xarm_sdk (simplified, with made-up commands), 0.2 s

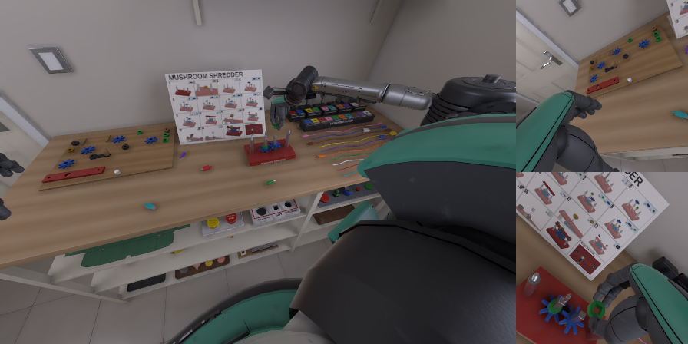R 510 -480 153, 0 0 -100, 96 -29 0, 19, tips 15 29 124, 23 64 125, 6 63 125, -10 42 56, -22 42 51. L 486 189 279, 0 0 -100, -100 0 0, 96, tips 15 12 123, 21 -106 124, 4 -106 125, -13 -107 122, -28 -104 102. Base. Head -37 46. Camera 78 -49 529, 53 -42 -74, -60 -80 2
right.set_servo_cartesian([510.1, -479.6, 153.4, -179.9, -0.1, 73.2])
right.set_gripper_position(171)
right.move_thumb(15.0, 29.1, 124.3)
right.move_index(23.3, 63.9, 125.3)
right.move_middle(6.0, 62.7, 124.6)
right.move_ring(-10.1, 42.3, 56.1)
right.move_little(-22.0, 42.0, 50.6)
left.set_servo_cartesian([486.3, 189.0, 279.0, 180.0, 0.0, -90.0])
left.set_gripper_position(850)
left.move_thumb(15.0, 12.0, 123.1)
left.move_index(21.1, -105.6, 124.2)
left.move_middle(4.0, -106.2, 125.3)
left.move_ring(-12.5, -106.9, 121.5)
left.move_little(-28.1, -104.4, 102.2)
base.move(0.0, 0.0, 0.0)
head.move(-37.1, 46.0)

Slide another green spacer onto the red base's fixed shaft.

right.set_servo_cartesian([511.6, -480.4, 144.0, -180.0, -0.6, 71.7])
right.set_gripper_position(37)
right.move_thumb(16.0, 36.7, 122.2)
right.move_index(22.7, 58.6, 124.6)
right.move_middle(6.0, 58.8, 124.2)
right.move_ring(-10.6, 41.7, 56.8)
right.move_little(-21.7, 42.1, 50.5)
left.set_servo_cartesian([486.3, 188.9, 279.1, 180.0, 0.0, -90.0])
base.move(0.0, -0.1, 0.0)
head.move(-37.2, 45.8)
